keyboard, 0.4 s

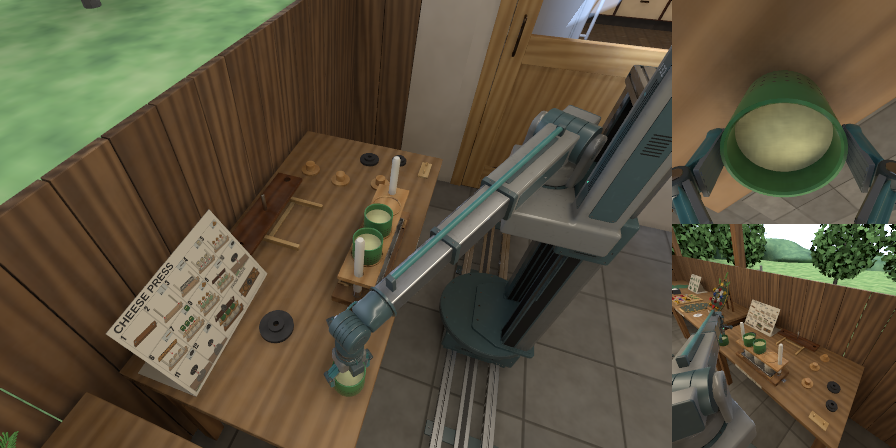R 21 978 380, 0 100 0, 87 0 49, 92. Base. Camera 1030, -1 73 68, 100 1 0

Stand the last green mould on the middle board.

> x13
